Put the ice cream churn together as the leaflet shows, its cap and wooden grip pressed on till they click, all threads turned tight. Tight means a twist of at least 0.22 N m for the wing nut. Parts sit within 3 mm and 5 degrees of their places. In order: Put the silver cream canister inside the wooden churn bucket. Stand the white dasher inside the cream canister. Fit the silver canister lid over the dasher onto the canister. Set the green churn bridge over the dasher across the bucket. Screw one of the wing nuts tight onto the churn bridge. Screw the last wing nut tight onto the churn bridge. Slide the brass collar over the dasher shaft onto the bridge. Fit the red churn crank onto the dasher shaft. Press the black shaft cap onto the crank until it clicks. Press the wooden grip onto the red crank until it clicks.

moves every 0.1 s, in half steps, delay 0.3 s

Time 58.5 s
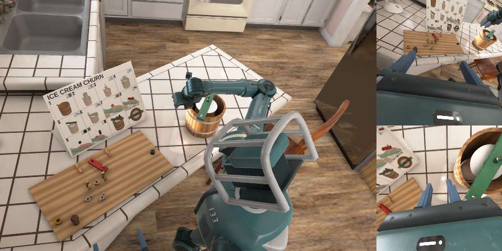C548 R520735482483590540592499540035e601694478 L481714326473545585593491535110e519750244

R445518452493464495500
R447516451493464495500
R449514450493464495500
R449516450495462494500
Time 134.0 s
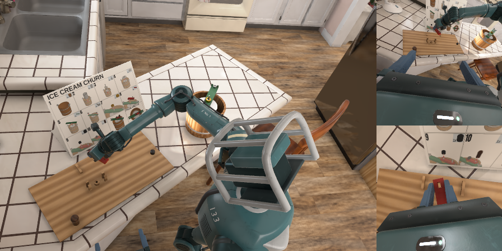C548 R436766435450581529549499587026e524699462 L483714329473545585593491535110e523751248

B481473500
B485479499
B491487499
hold
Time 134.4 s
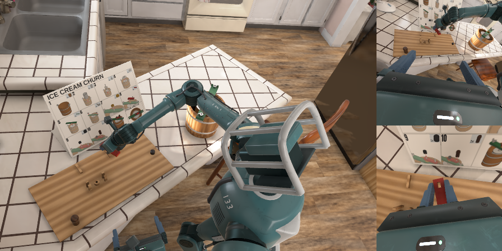C548 R448766446450581529549500587026e535699473 L495714340473545585593491535110e534751258

hold
hold
hold
hold
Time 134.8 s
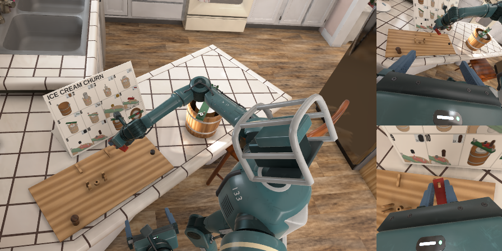C548 R452766450449581529549500587026e539699475 L499714344473545585593491534110e536751261

R506494509500496500500
R515488517500488500500
R526478533500478500500
R538470546500470500500
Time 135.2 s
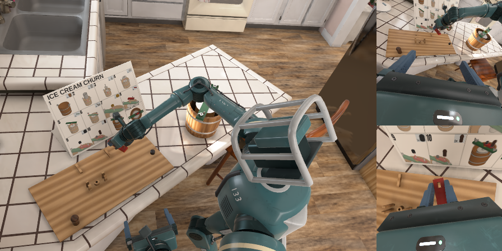C548 R452766450450581529549500587026e539699476 L499714344473545585593491534110e536751261

R548464553500466500500
R552462555500464500500
R556462553498464499500
R557460552498462499500
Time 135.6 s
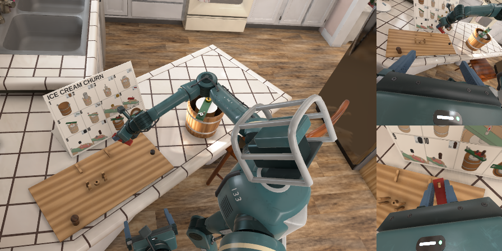C548 R459761458445581520533499594026e553696487 L499714344473545585593491534110e536751261

R561460549500462500500
R563462549500462500500
R567464547501462498500
R568462545501462498500
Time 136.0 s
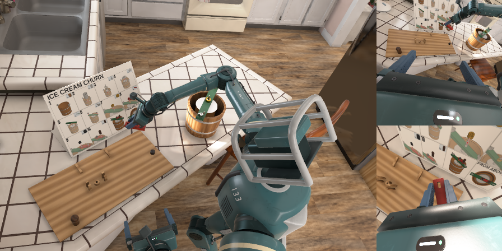C548 R471752470442581503506500600026e574695496 L499714344473545585594491534110e536751261

R572462543500462500500
R576462541500462500500
R579462540501462498500
R582462540501462498500
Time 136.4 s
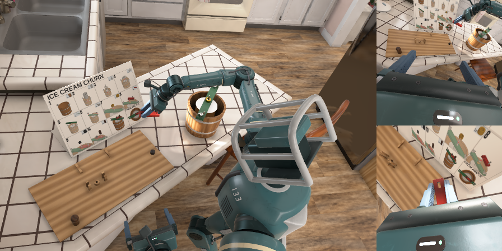C548 R485744480443582488478500598026e593697499 L499714344473545585594491534110e536751261

R586464538501462498500
R588464534501462498500
R591462534500462497500
R594462533500462497500
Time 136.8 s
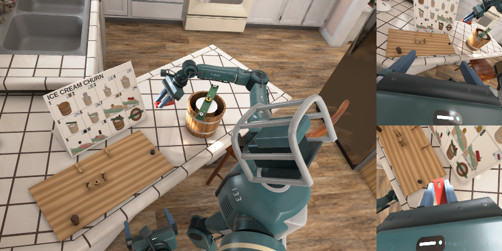C548 R503736489449581473452499588026e607700498 L499714344473545585593491534110e536751261

R596462533500462497500e528516491
R600462531501462498500e523518492
R602464529501462498500e523516492
R601466526500462497500e516508494
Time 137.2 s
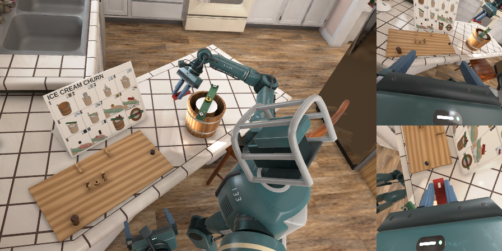C548 R523728496458581460430499571026e616703496 L499714344473545585593491534110e536751261

R593468523500466497500e513506495
R584476519501472496500e513502495
R565496516502478497500e519492494
R544516511501484498500e523490492
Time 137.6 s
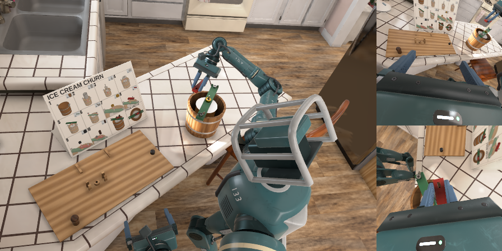C548 R544720502470581450413499550026e620706494 L499714344473545585593491534110e536751261

R524528504500492497500e519488494
R510530502e516488494
R503524502
R502516501
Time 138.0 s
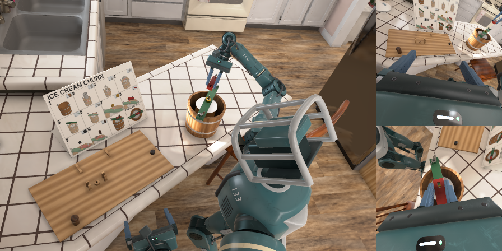C548 R556720505478581446407499537026e625704493 L499714344473545585593491534110e536751261

R500510500
R500506500
hold
hold
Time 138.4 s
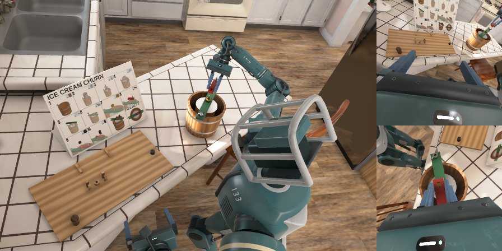C548 R557725505478582446407499536026e626704492 L499714344473545585593491534110e536751261

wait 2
R498500499
R497500500
R497500500
hold
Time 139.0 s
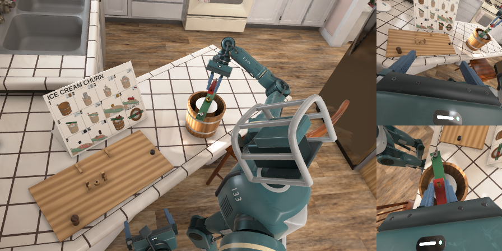C548 R557725505479582446407500537026e627704492 L499714344473545585593491534110e536751261

hold
R498508499500498500500
R500518497
R500522497
R500522500
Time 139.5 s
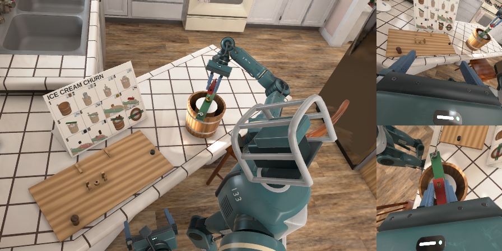C548 R557726505479582446407500536026e626704492 L499714344473545585593491534110e536751261

R500524500
R500524500
R500522500
R500518500
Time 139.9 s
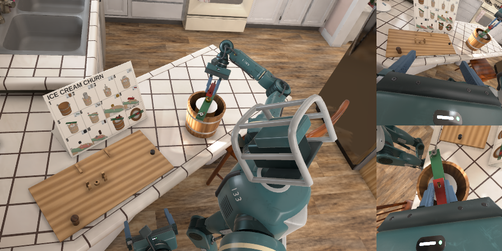C548 R556730504479582446407500536026e627704492 L499714344473545585593491534110e536751261

R500514500
R500512500
hold
hold
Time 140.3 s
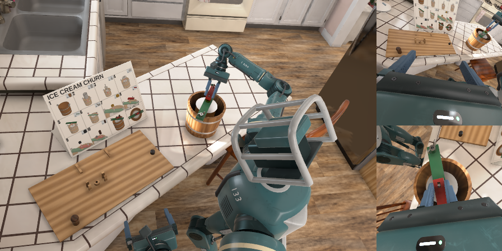C548 R556735504479582446407500536026e628704491 L499714344473545585593491534110e536751261

hold
R500500500502500501521
hold
hold
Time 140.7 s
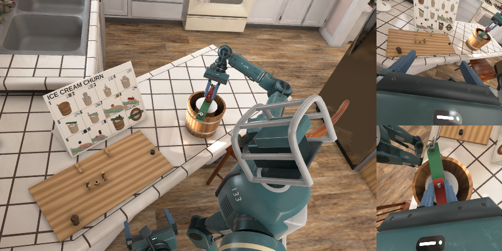C548 R556736504479582446407500536026e628704491 L499714344473545585593491534110e536751261

hold
hold
hold
hold
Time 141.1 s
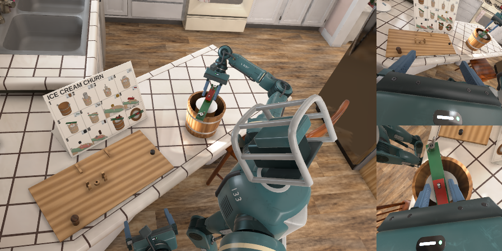C548 R556736504479582447407499536047e629704491 L499714344473545585593491534110e536751261

hold
R500486500
R498470499
R492458494500502500500
R483454486501508498493
R466470469501516498500
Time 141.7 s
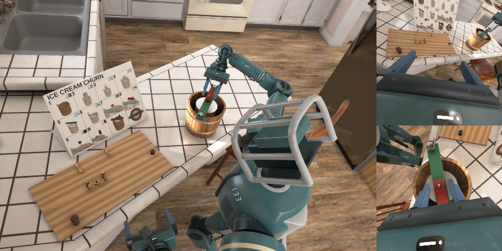C548 R556733504479582447407499536047e628703491 L499714344473545585593491534110e536751261

R447492453500524500500
R434508444500530500500e501506498
R427518437501534498500e493506503
R424524435501536498500
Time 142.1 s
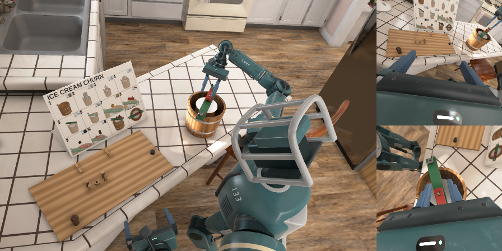C548 R549727498473582450411499546040e627703492 L499714344473545585593491534110e536751261

R424530435500536500500
R425540436500536500500
R429548438500536500500
R430552439501534498500
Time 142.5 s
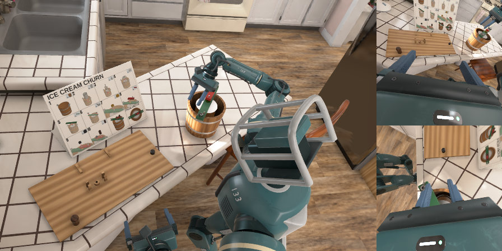C548 R533732484463583459426500567040e625703493 L499714344473545585593491534110e536751261

R429554441501534498500
R429556441500534500500
R430554439500534500500
R430554439501534498500
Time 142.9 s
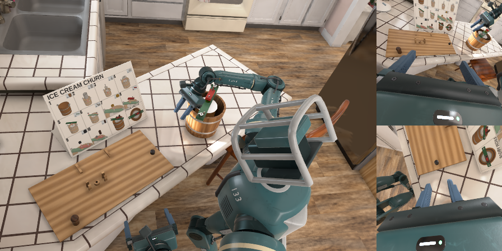C548 R518742471455584470445500584040e617701496 L499714344473545585593491534110e536751261

R433552442501532498500
R442552450500528500500
R453550460500524500500e421508501
R469548474502516501500e441502498
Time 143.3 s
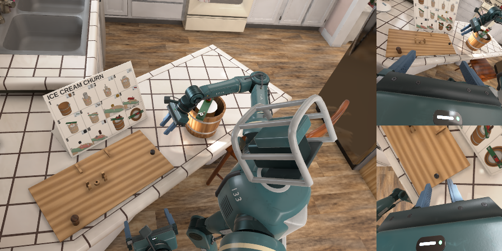C548 R503754458450585482467500594040e599701499 L499714344473545585593491534110e536751261

R483542486502508501500e466508496
R495538494e482512497
R497532498e491510499
R497524500e493502500
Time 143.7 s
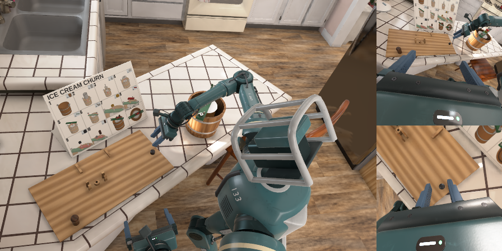C548 R496764452448585489479500598040e586703499 L499714344473545585593491534110e536750261

R502518501e498504499
Re500502500
hold
hold
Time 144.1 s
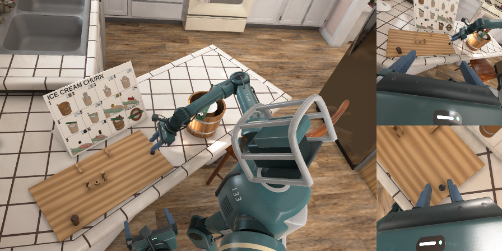C548 R495769452448585489479500598040e584705498 L499714344473545585593491534110e536751261

hold
R497510500500502500500
R496524502
R497536500
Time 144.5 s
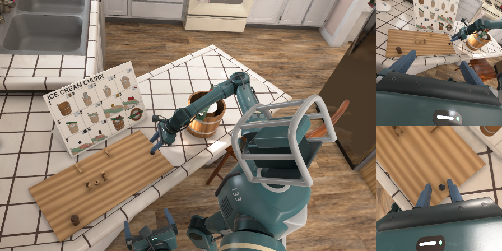C548 R495770452448585489479500598040e584704498 L499714344473545585593491534110e536751261

R500542500
R500538500
R500530500
R500522500
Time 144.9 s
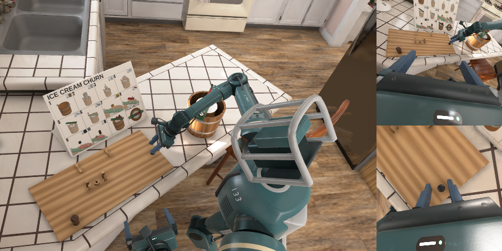C548 R495777452448585490480500598040e582706498 L499714344473545585593491534110e536751261

R500516500
hold
hold
hold
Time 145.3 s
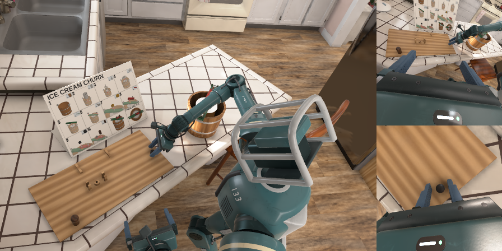C548 R495782452448585490480500598040e581708498 L499714344473545585593491534110e536751261

R500500500500500500460
hold
hold
hold
hold
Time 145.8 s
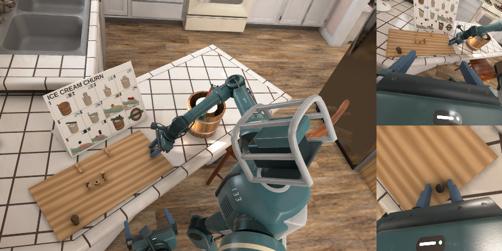C548 R495782452448585490480500598033e581708498 L499714344473545585593491534110e536751261

hold
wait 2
R500484500
R500466503
R504444515
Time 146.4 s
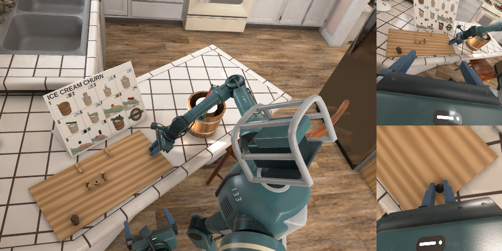C548 R495782452448585490480500598021e581708498 L499714344473545585593491534110e536751261

R510430531
R521428554
R530432572500502500500
R536436581
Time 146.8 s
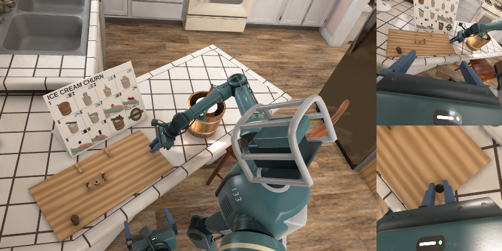C548 R496773454448585490480500598021e587705499 L499714344473545585593491534110e536751261

R542438580
R547438576
R553436571
R559436566
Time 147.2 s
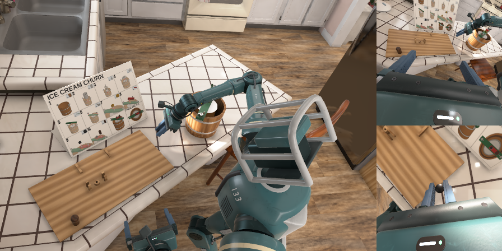C548 R502758470448585490481500598021e604701498 L499714344473545585593491534110e536751261

R564438562500500500500e570506476
R567438558e564514474
R573438553
R577438546
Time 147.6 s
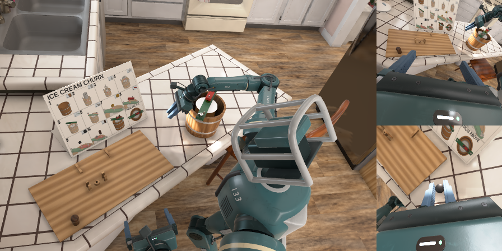C548 R515745485448585490481500598021e620701495 L499714344473545585593491534110e536751261

R580440543
R583440538
R584444534
R577452526500502500500e534516475
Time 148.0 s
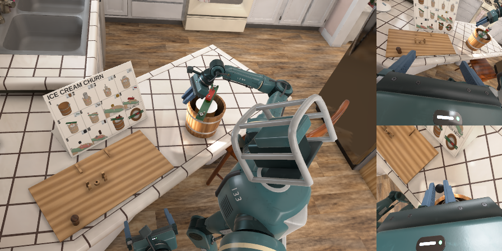C548 R531731496447584490481500598021e633704489 L499714344473545585593491534110e536751261

R567464520e526518479
R551486514
R538508509
R520522506
